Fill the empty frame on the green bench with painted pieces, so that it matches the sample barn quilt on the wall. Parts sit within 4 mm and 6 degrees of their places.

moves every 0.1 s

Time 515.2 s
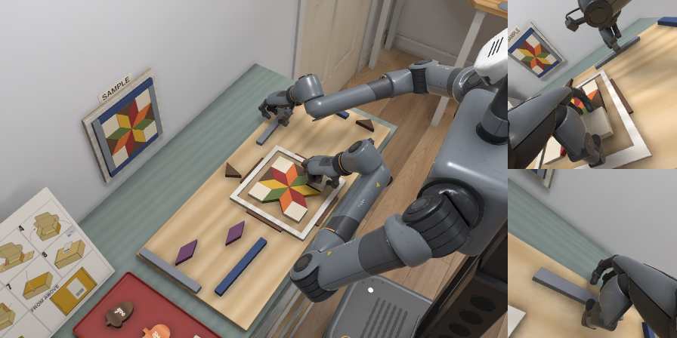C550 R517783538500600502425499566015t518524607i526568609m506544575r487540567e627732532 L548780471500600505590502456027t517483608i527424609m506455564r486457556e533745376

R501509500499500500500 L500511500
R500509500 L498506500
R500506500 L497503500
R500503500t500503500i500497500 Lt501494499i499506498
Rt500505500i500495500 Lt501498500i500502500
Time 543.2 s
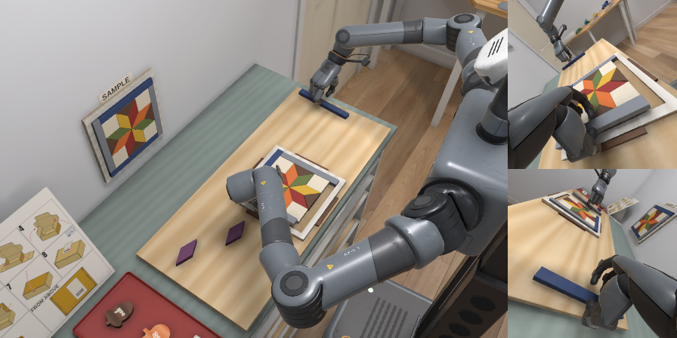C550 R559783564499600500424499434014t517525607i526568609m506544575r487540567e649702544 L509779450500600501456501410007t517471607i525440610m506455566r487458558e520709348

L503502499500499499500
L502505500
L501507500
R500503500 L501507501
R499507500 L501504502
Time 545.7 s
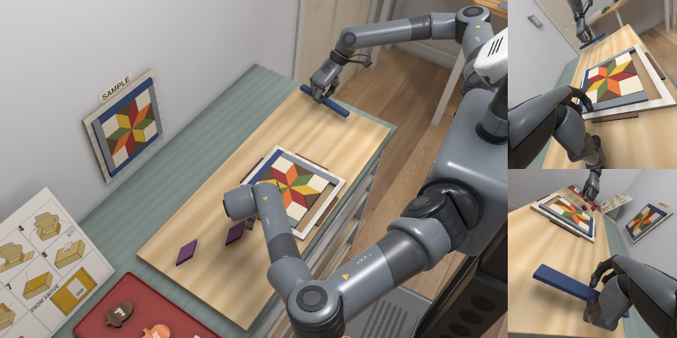C550 R558777557499600500419499441007t517529608i525560609m506544567r487541560e653696544 L500773438500600500485501401028t517484608i527423609m506456574r487460566e525699335

R496495454500518500500r500501498 L472475457500474500500m500500501
R495498450500519500500 L472476458500475500500
R494500451500518500500m500501499r500501498 L477481466500479500500
R494500454500517500500 L482486475499484500500
R494500453499517501500 L488491483499489500500
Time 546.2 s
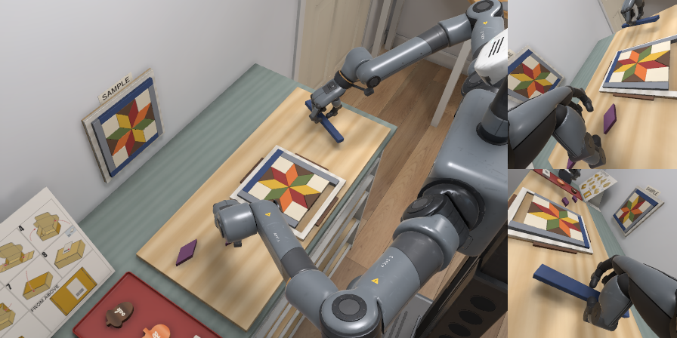C550 R555776530500600501404501473007t517529608i525560609m506545564r486543556e659690543 L487762418500600500529500404028t518484608i527423609m506456575r487460566e536684324

R495500451499518501500e505524499 L492493489500493500500e505494497
R494499450500519501500 L496496494500496501500e504494498
R494499450500521501500 Le502495499
R493499450500521501500
R492499450501520501500
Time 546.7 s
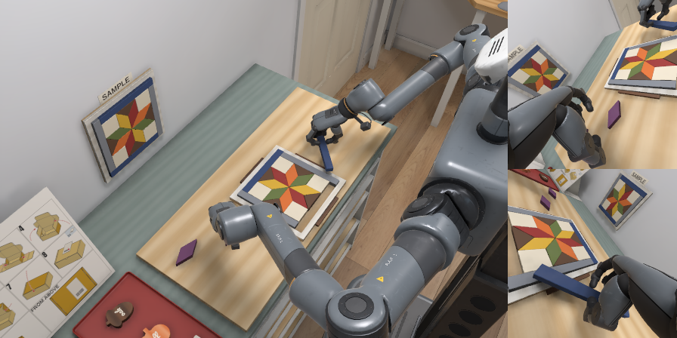C550 R552776503500600501400500509007t517529608i525560609m506545564r486543556e658709541 L485760416500600500533500406028t518484608i527423609m506456575r487460566e538681323

R493500449501520500500
R493499449500521500500e460554482
R493499448500520500500e454551476 L500500499
R493500449501520500500e450548468
R494502449501520499500e449543461
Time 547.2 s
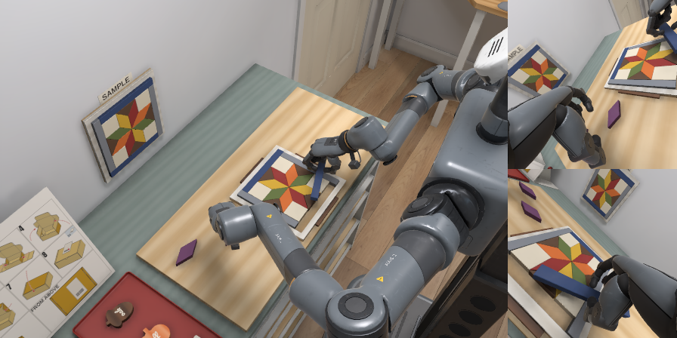C550 R548775475500600501411499546007t517529608i525560609m506545564r486543556e636737530 L485760415500600500533500406028t518484608i527423609m506456575r487460566e538681323

R494505448500520499500e450538454
R494506452500518500500e458530454
R496507461501514500500
R497508472501510499500
R498507484500506499500
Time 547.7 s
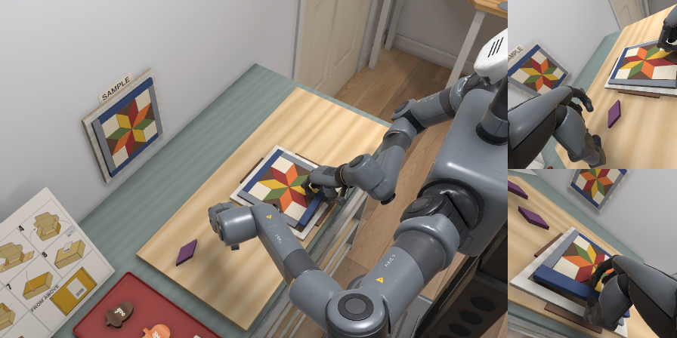C550 R545779454501600502426499568007t517529608i525560609m506545564r486543556e617752509 L485760415500600500533500406028t518484608i527423609m506456575r487460566e538681323

R500505492500503500500
hold
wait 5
R500500500
hold
hold
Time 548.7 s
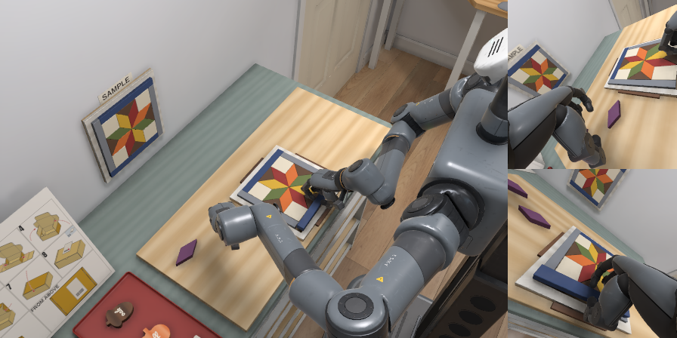C550 R545780453500600502427499569007t517529608i525560609m506545564r486543556e616753506 L485760415500600500533500406028t518484608i527423609m506456575r487460566e538681323

R499501500497502499500
R498502500494503498500
R499505500
R500508500
R500506502
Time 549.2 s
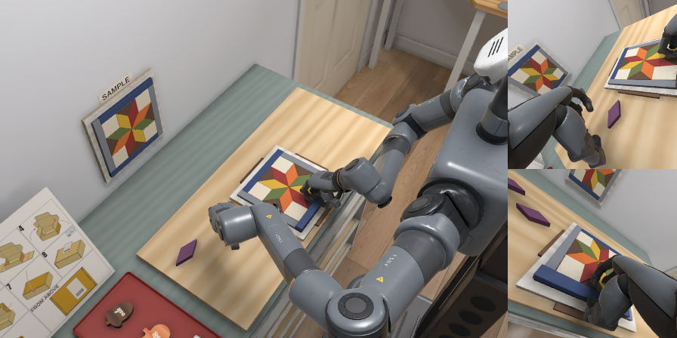C550 R545782453502600497429504571007t517529608i525560609m506545564r486543556e617754506 L485760415500600500533500406028t518484608i527423609m506456575r487460566e538681323

R500503503
R500501503
R500501502
R500503501
R500505500t502506497i500495497
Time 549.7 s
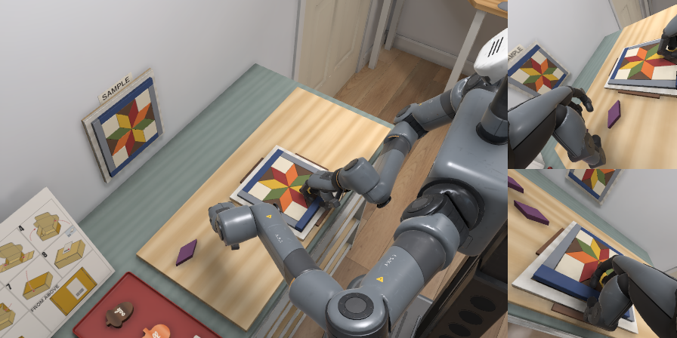C550 R545784454502600497429504571007t517529608i525560609m506545564r486543556e618754506 L485760415500600500533500406028t518484608i527423609m506456575r487460566e538681323

Rt501502499i500498499
Rt500499500i500501500
Rt500498500i500502500
Rt500497500i500503500
Ri500504500m500499504r500499503
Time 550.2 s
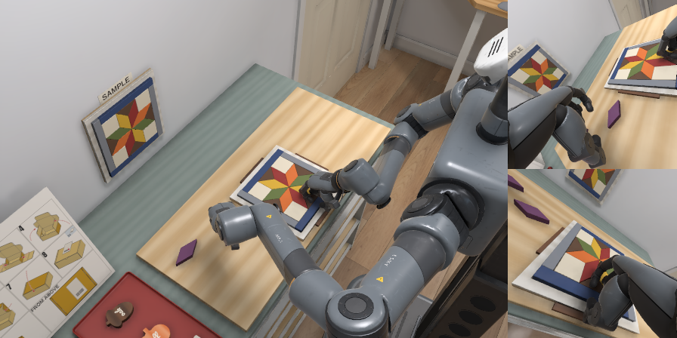C550 R545784454502600497429504571010t517527608i525563609m506545564r486543556e619754506 L485760415500600500533500406028t518484608i527423609m506456575r487460566e538681323

Rt500499500m500500506r500498506
Rt500501500m500500506r500497507
R500499500m500500506r500499506
R500495500m500499505r500500504
R501490501t500498500i500503500
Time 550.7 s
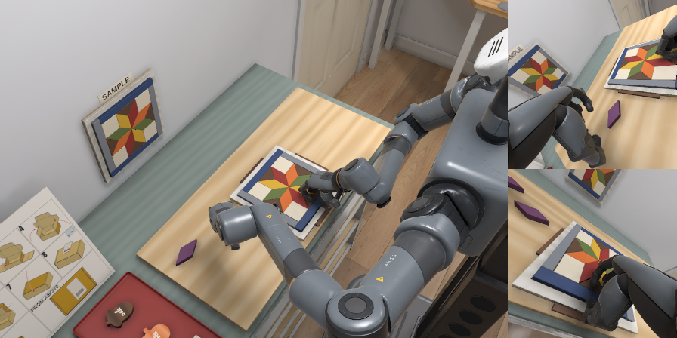C550 R545783454502600497429504571011t517527608i526565609m506544574r487540565e618754506 L485760415500600500533500406028t518484608i527423609m506456575r487460566e538681323

R503488507500497500500t500492500i501508500r500500502e501495510
R505489515500494500500t500489501i501511500e508491519
R508491525500490501500t500490502e519487529
R512493533500487501500t500495500e530482537
R515490540500484501500e539475541
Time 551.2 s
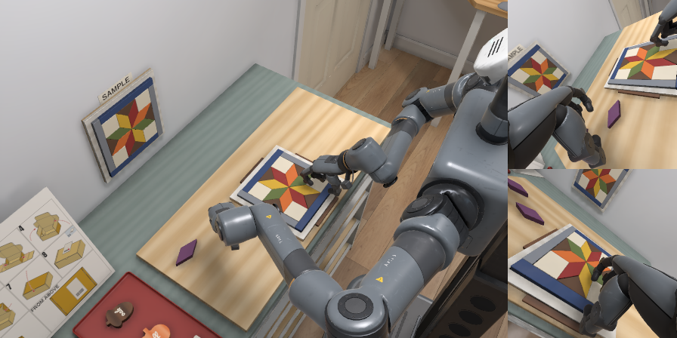C550 R549778466502600497418503558028t517516609i527577609m506543574r487540567e626748518 L485760415500600500533500406028t518484608i527423609m506456575r487460566e538681323

R515487543500483500500e544467542
R514487539500484500500e543464536
R512488534500486501500e541467526
R511489529500487501500e548498499
R509490526501488501500e552537463
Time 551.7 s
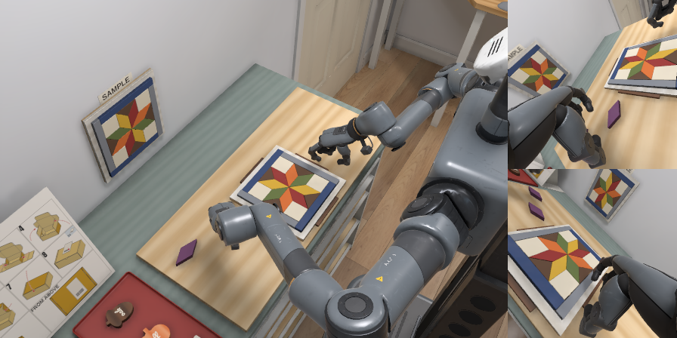C550 R556771485502600497406502533028t517516608i527577609m506543574r487540567e650735531 L485761416500600500533500406028t518484608i527423609m506456575r487460566e538681323

R509492526501490501500e546556438
R509493527502492500500e531554428
R510493530502490500500e516547422
R512491537502487500500e501537424
R515490541502485500500e493522451
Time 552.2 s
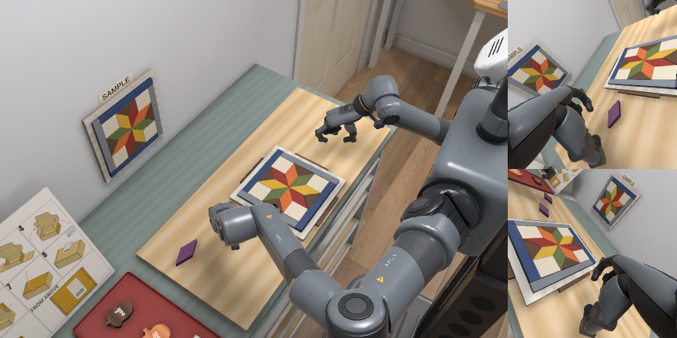C550 R561766501501600499401501511028t517516608i527577609m506543574r487540567e664760495 L485760415500600500533500406028t518484608i527423609m506456575r487460566e538681323

R516488543501483500500e494505490
R516487543501483500500e497496514
R513488538501486500500
R510492528501489500500
R505494516501493500500
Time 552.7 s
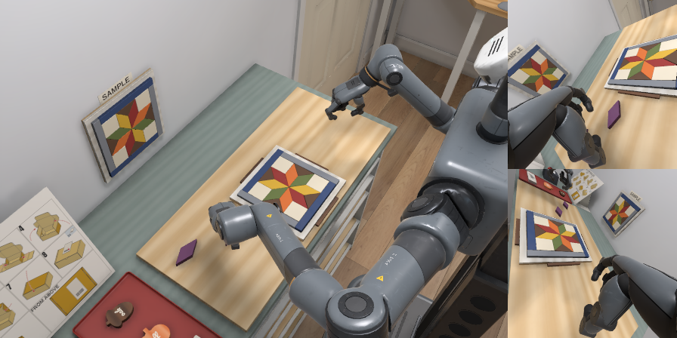C550 R568761520500600500401500485028t517516608i527577609m506543574r487540567e662760497 L485760416500600500533500406028t518484608i527423609m506456575r487460566e538681323

R503497508500497500500
R501499504500499500500
hold
R500500500
hold
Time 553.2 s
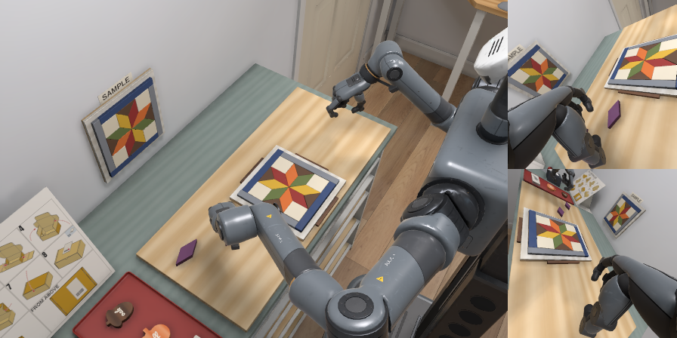C550 R569760522500600500401500483028t517516608i527577609m506543574r487540567e662759499 L485760415500600500533500406028t518484608i527423609m506456575r487460566e538681323

hold
hold
hold
hold
hold
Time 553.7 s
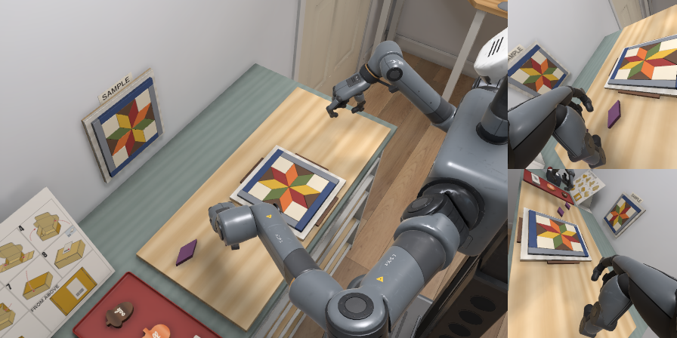C550 R569760522500600500401500484028t517516608i527577609m506543574r487540567e662759499 L485760415500600500533500406028t518484608i527423609m506456575r487460566e538681323

done
